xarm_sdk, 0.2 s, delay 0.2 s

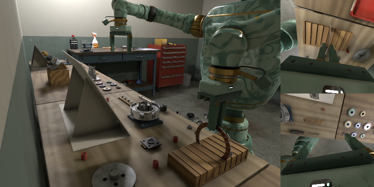R 501 -367 262, 0 0 -100, 36 -93 1, 110. L 516 259 121, 1 0 -100, 100 1 1, 13. Base. Camera 907 526 342, -49 -82 -31, -86 51 2
right.set_servo_cartesian([500.8, -367.0, 261.5, 179.7, -0.1, 20.9])
right.set_gripper_position(850)
left.set_servo_cartesian([516.3, 259.2, 121.4, 179.4, -0.2, 90.6])
left.set_gripper_position(99)
base.move(0.0, 0.0, 0.0)

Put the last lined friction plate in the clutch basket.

right.set_servo_cartesian([501.0, -367.1, 261.4, 179.7, -0.1, 21.0])
left.set_servo_cartesian([516.9, 259.0, 121.9, 179.3, -0.1, 90.6])
left.set_gripper_position(0)
base.move(0.0, 0.1, 0.0)
